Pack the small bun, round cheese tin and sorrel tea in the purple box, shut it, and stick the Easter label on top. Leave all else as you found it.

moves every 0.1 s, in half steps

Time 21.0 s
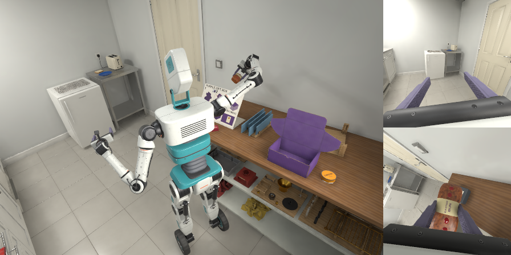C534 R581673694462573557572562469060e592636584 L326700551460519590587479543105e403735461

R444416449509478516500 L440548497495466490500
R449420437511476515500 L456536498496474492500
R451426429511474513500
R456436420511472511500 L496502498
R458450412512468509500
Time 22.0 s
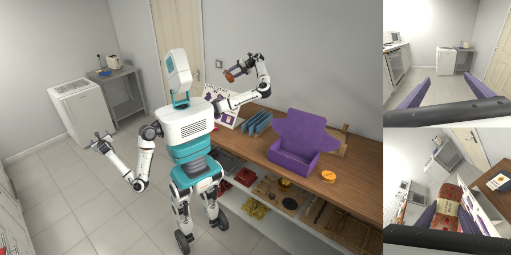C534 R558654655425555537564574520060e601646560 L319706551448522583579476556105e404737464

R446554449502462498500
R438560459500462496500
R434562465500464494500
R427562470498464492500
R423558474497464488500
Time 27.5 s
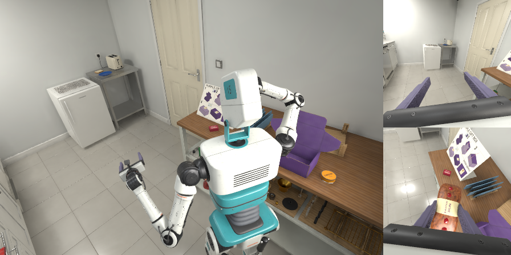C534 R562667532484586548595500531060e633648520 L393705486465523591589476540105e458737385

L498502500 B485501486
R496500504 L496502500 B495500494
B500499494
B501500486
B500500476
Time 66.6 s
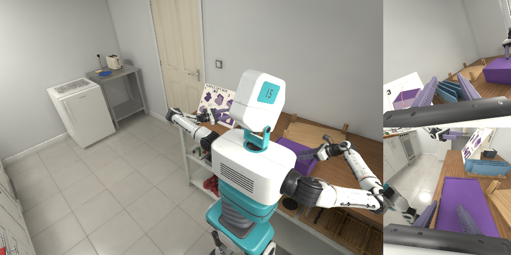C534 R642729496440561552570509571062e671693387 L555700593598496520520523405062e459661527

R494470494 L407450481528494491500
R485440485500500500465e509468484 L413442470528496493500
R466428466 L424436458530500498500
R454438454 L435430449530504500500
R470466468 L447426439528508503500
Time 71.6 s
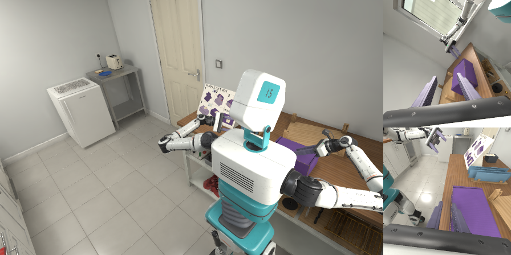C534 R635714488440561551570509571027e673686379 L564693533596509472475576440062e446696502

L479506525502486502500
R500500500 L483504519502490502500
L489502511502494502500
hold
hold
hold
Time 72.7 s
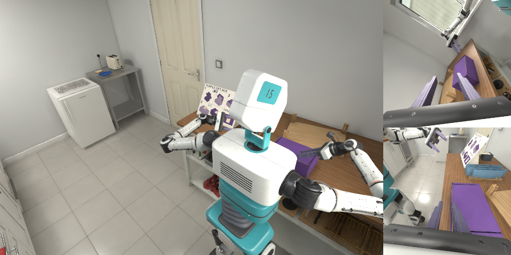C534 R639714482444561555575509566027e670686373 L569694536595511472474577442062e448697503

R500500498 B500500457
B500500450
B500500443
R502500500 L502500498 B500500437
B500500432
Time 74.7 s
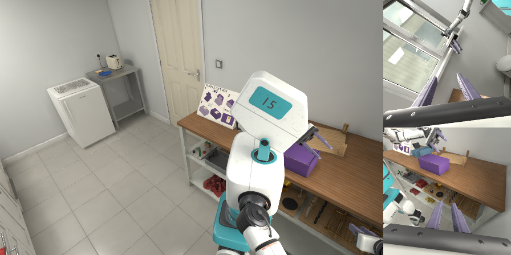C534 R648714370519561577595509470027e570686288 L658694458525511404436577493062e568697545

B500500466
B500500473
L500500502 B500500482
B500500491
R500500502 B499500497
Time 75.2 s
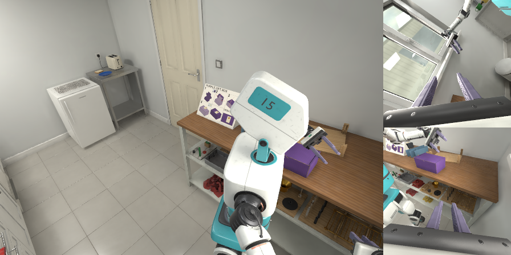C534 R644714363524561575592509463027e558686286 L661694450518511402436577497062e579697543

B496500498
L498500502 B492500496
B487500494
L498500500 B482500492
B477500489
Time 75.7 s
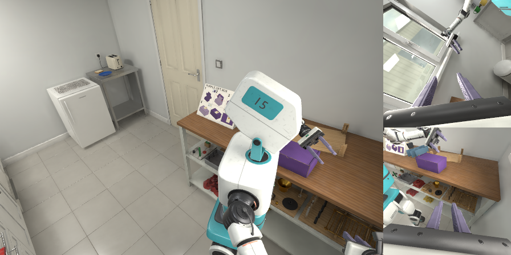C534 R637714364526561575592509461027e551686288 L655694450516511402436577499062e576697544

B473500487
B470501485
B466501484
B462501482
B458500480
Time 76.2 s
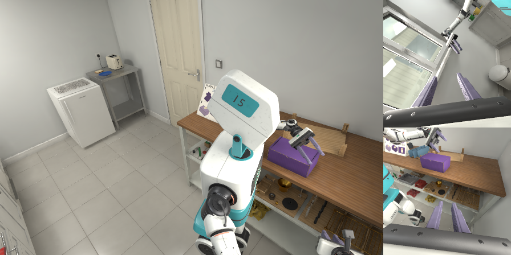C534 R616714366530561573589509455027e527686295 L640694451509511401436577503062e568697549

B454501478
B450501477
B447501475
B444501474
B442502472
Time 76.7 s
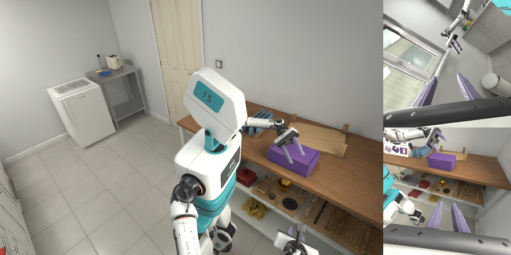C534 R584714371537561570584509447027e491686309 L616694454500511401437577509062e554697558

L500500500 B439502471
B436502470
B434502469
B432502467
R500500500 B430502467
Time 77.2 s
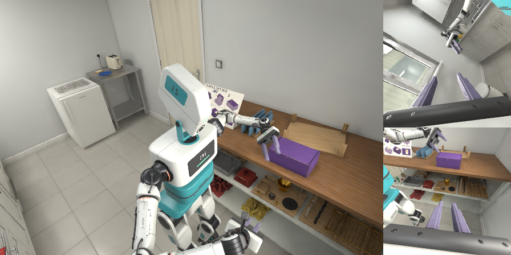C534 R546714383545561565577509437027e446686331 L588694461488511401438577516062e539697572

B429502466
B428502466
B427502465
R500500500 L500500500 B426503465
B425503465
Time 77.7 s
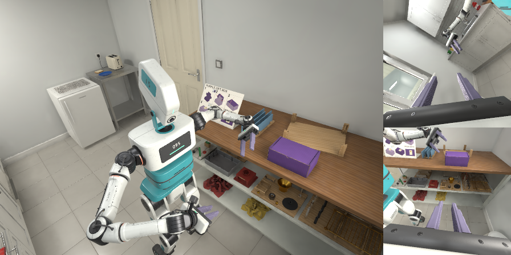C534 R505714401554561558568509428027e400686363 L557694472475511404441577524062e523697589

B425502465
B426502464
B426502465
B427502465
B428503466
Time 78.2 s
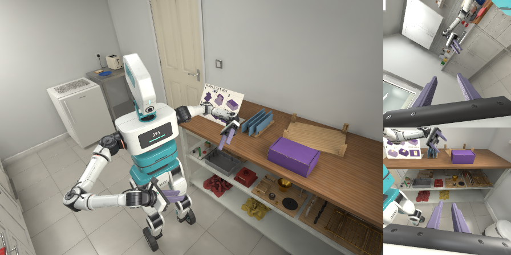C534 R466714424561561550558509419027e356687401 L527694488462511408445577532062e509697608

B429503466
B430502467
B432502468
B434502469
B436502470
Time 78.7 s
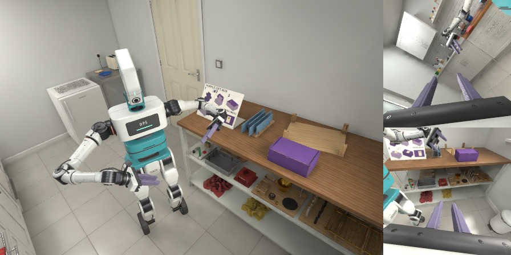C534 R434714451567561542548509412027e322686442 L502694507451511413449577539062e499697628

B439501471
B442501472
B444501473
B447501475
B451501477
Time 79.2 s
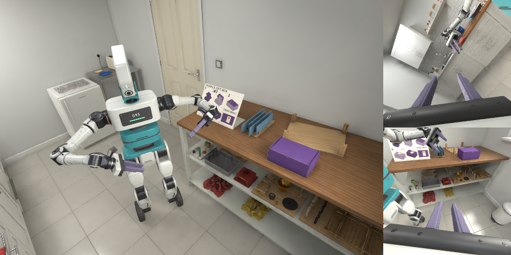C534 R411714473570561536539509408027e296686479 L485694522443511418453577543062e493697645

B455501478
B458501480
B461501482
R502500500 L502500502 B465501484
B470500486
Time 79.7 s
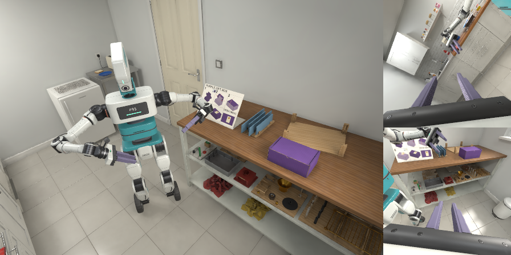C534 R394714494573561530532509406027e281686507 L471694537437511423456577547062e489697658

B474500488
B478500489
B483500491
B487500494
B492500496
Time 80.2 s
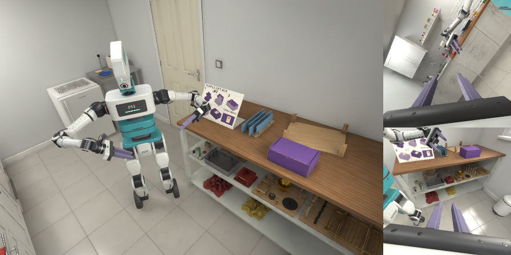C534 R388714502574561528529509405027e274686521 L466694544435511425458577548062e488697665

B496500498
B494500506
B484500520
B470499537
R502496506 B458498551
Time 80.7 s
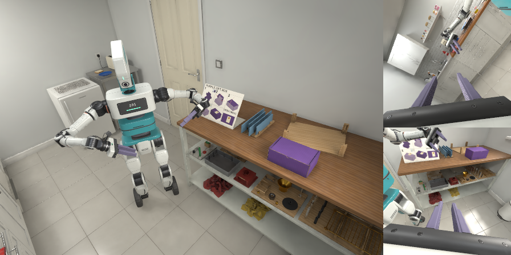C534 R394714513572561534536509407027e278687523 L468694560440511421454577545062e483697678

L500498506500498500500 B450497560
R500500502 B446497565
L500500502 B448497564
B454498557
B463498545
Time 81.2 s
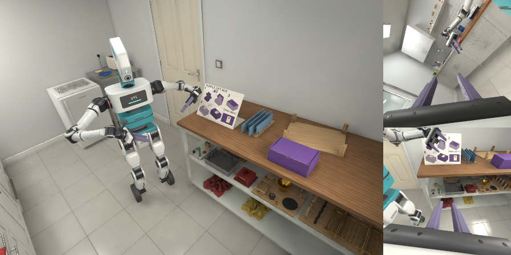C534 R406714547562561549556509418027e291687529 L468694610461511409445577533062e453697728

B475499530
L498500494 B490500513
R500502494
R500502494 L502502492
hold
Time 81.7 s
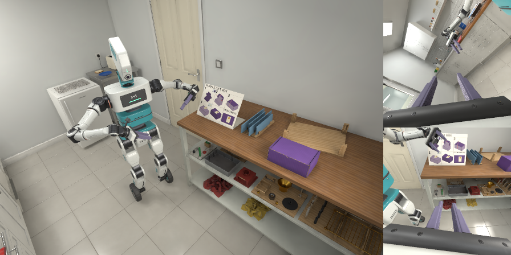C534 R407714551560561551559509420027e293686531 L467694616464512407444577531062e446697738

hold
hold
hold
hold
hold
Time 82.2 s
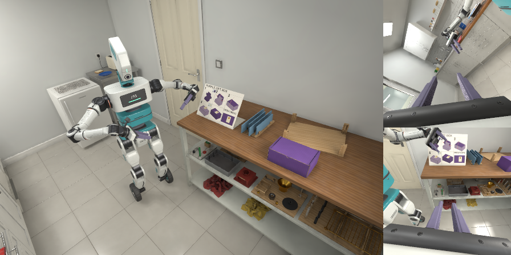C534 R407714552560561551559509420027e293686531 L467694617464511407444577531062e446697738

L504494546500494500500e451536510
L507490590500486500500e405566515
L509490609500482500500e398568507
L511492607500482500500e408552501
L513496607500482500500e418544494
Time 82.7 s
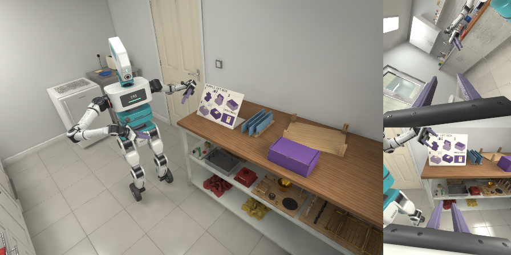C534 R407714552560561551559509420027e293687531 L469692641478511403440577523062e425710741

L513498609500482500500e428536488
L515500609500480500500
L517504607500480500500
L519506607500480500500
L523508607500478500500e466516490
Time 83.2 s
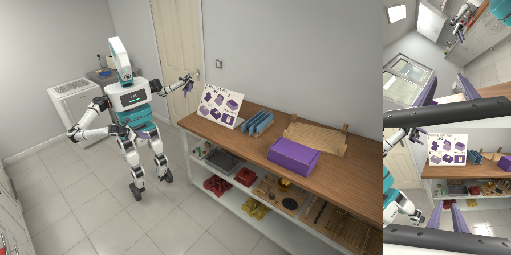C534 R407714552560561551559509420027e293686531 L474692671498511401437577510062e407715739

L525510607500476500500e477516489
L529512608500474500500
L531516608500474500500
L535518606500474500500
L541520604500472500500
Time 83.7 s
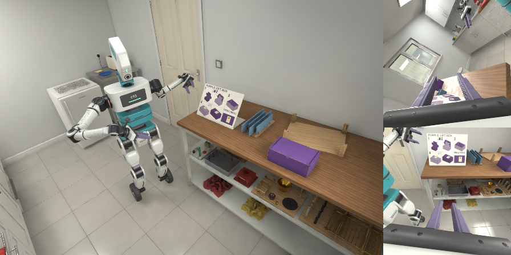C534 R407714552560561551559509420027e293687531 L482697700522511403436577494062e402716738

L547522602502470500500
L553526601502468500500
L561528597500466500500
L572530590500464500500
L580534582502464500500
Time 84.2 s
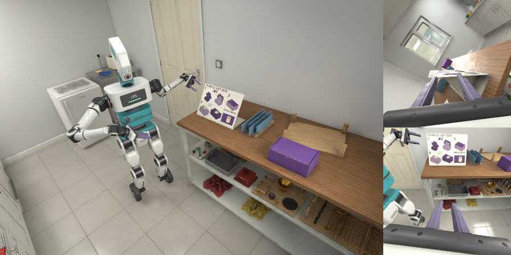C534 R407714552560561551559509420027e293687531 L496703724548511413440576476062e405714740

L591536567502464500500
L602538551500464500500
L609538532500468500500
L611536516502470500500
L610534498502472500500
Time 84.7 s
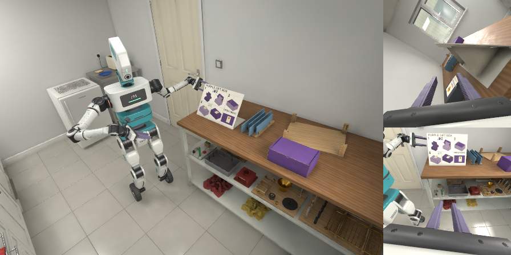C534 R407714552560561551559509420027e293687531 L525714735573511432450576459062e415717738

L601528487502476500500
L565516489
L524506495
hold
L500500500500498500500
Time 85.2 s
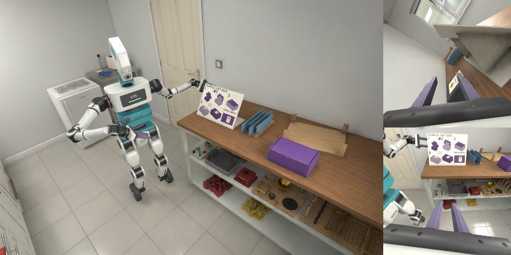C534 R407714552560561551559509420027e293686531 L536717733578511438454577455062e421719735

L502500500
hold
hold
hold
L521538481
L544574464
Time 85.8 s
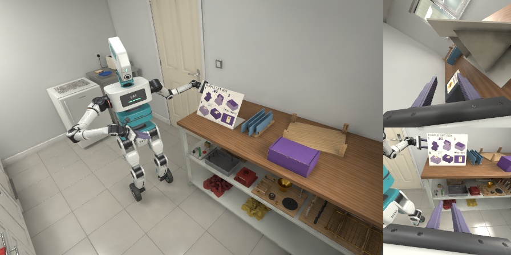C534 R406714552560561551559509420027e293686531 L540723731578511439454576455062e422720734

L560576453
L567558447500498500500
L561534451
L550516460
L533506474
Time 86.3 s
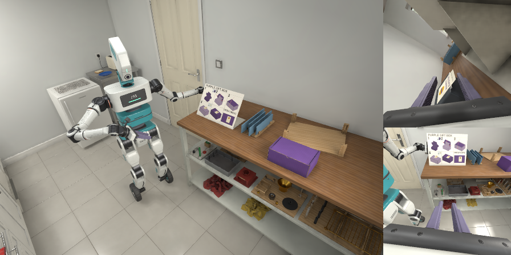C534 R407714552560561551559509420027e293686531 L554734719579510439454576454062e434724726

L519502485502500500500
L508500494
hold
hold
L500500500500500500460
L500502500500500500460
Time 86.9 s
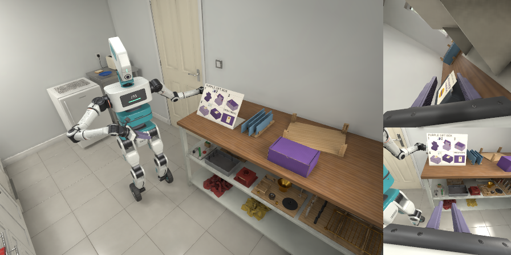C534 R407714552560561551559509420027e293686531 L557734717579511439454577455062e436723726

L500500500500500500460
L500500500500500500460
L508500508500498500468
hold
hold
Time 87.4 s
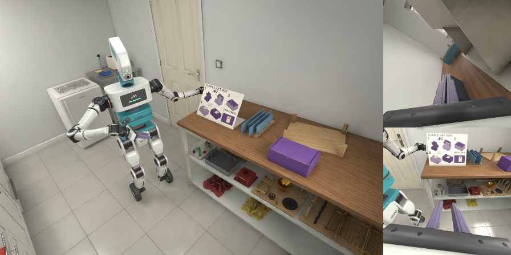C534 R407714552560561551559509420027e293687531 L557734717578511439454577455000e437723726

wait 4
L500500498
hold
L500500496
hold
L500500496500500500500
hold
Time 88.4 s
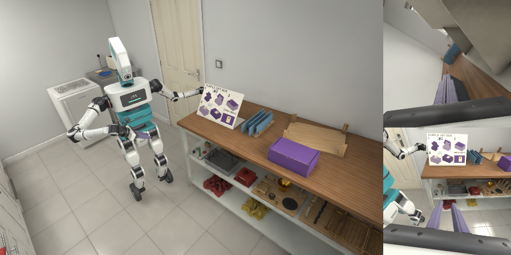C534 R407714552560561551559509420027e293686531 L557734717579511439455577455000e436723726

L500496498
L500476496
L498454496
L498442500
L496436506
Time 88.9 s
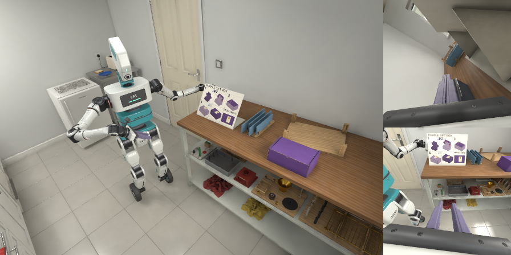C534 R407714552560561551559509420027e293686531 L557724717579511439454577455000e435721728

L490426507500502500500
L480416507500506500500
L472404501500514498500
L466398494500522498500
L465394488500526500500
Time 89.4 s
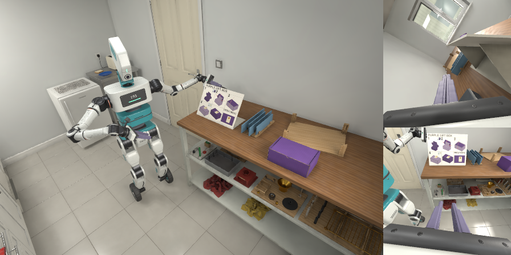C534 R407714552560561551559509420027e293687531 L550699717571511430449577461000e434712736

L465394488498528500500
L463394488498528498500
L463394488500528498500
L459396486500528498500e544446500
L449402481500528498500e546454494
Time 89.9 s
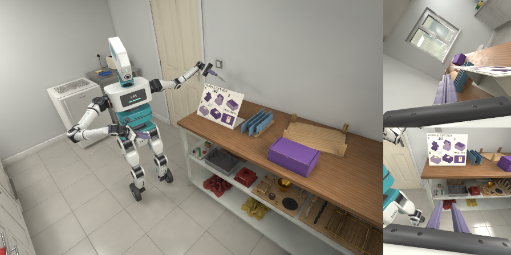C534 R407714552560561551559509420027e293686531 L539670714550511414441577476000e444696740

L429424474498530500500
L410450465498530500500
L400478457500528498500
L398500449500526498500
L405512435498524500500
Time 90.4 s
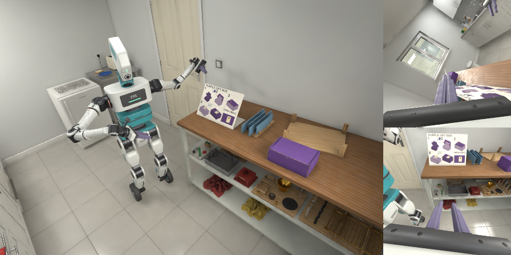C534 R407714552560561551559509420027e293686531 L514661702527511404438578491000e442697741

L416518422498522500500
L430520410498522500500
L439522405500520500500
L443522401500520500500e481534489
R498500496 L445520401498520500500e483530489
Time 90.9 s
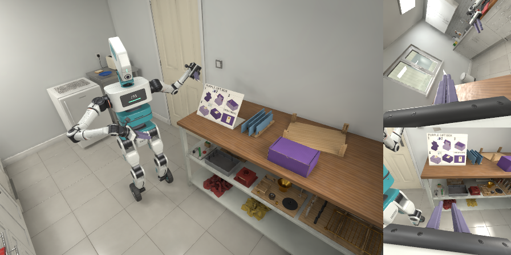C534 R407714552560561551559509420027e293686531 L496667677509511401437578503000e435709738

R495496476498500500500 L447522401498518500500e487528487
R494492454496500500500 L445522401498518500500e491526486
R493490444496500500500 L445520399500518500500e495522486
R491492443494500500500 L445520399500518500500e499518486
R491492443494500500500 L445522401498518500500e503516488
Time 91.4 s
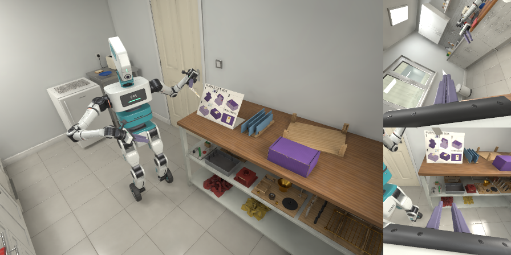C534 R404712539560563549559505420027e294685531 L481672650492511401439578513000e433715734

R493490444496500502500 L445522403498518500500e509512488
R493490446496500502500 L445520401498518500500e515506489
R493490444494502500500 L445520401498518500500e521500489
R491492443494502500500 L445520401500516498500e529496489
R491492443494500500500 L445518401500516498500e539490488
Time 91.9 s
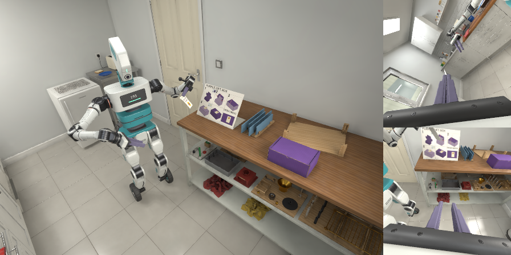C534 R402710523560565546559502419027e298682529 L466678624476511404442578524000e438716732

R493492444494500500500 L445520401498518500500e547484486
R493492448496500502500 L445520403498518500500
R496494468 L445520403498516500500
R499500490498500500500 L445518403498516500500
L448516409498516500500
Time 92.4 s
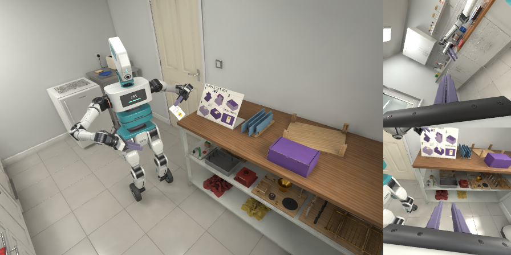C534 R401708514560567544559500419027e302680529 L451683598459510409447578533000e455708725

R500500500 L452516417500514500500e574444460
L458516424500512500500
L463516432498510500500
L469514438498508498500e535512436
L463514432500510500500e525548411
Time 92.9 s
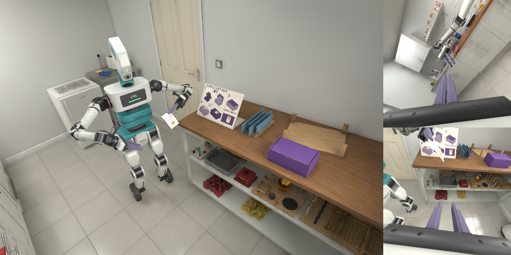C534 R401708514560567544559500419027e302680529 L440688579449511414452579538000e471700711

L454516416500514500500e520560385
L445518403498516500500e512554372
L443520401498516500500
L443520403500518498500
L443518405500518498500
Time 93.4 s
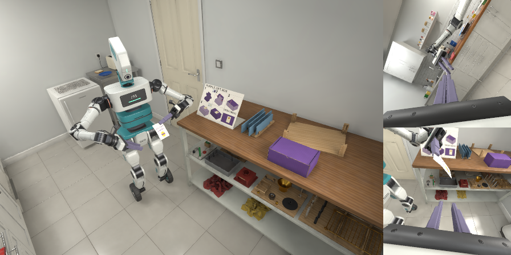C534 R401708514560567544559500419027e302680529 L426693554436511424458579546000e473714678

L441518403500516498500
L441520403500516498500
L454514426498512500500
L474506463498506500500
hold
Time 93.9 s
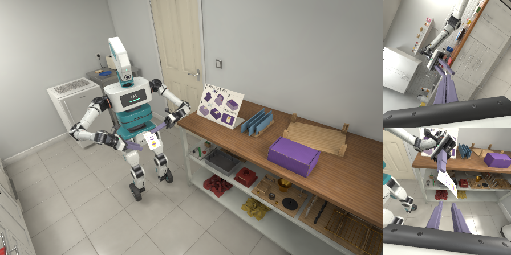C534 R401708514560567544559500419027e302680529 L416696536428510431464579550000e466716653

L498500500
hold
hold
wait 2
R498500498
hold
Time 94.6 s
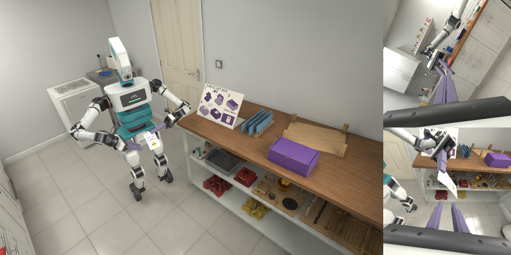C534 R401708514560567544559500419027e302680529 L416697536428510431464579550000e466716653

R500500500
hold
B501500499
B505500496
B513500490
B524500482
B533499474
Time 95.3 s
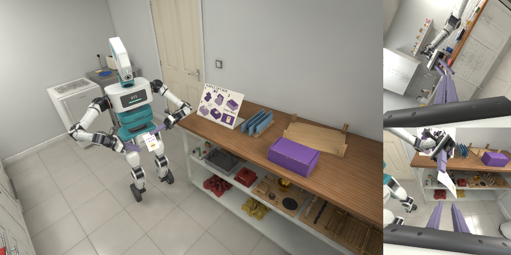C534 R400708511561567542557500418027e301680526 L415696532427510433465579550000e470716645

R500502496 L500502496 B542499467
R498502498 B549498461
R498502498500502500500 B555498456
B560497452
B564497449
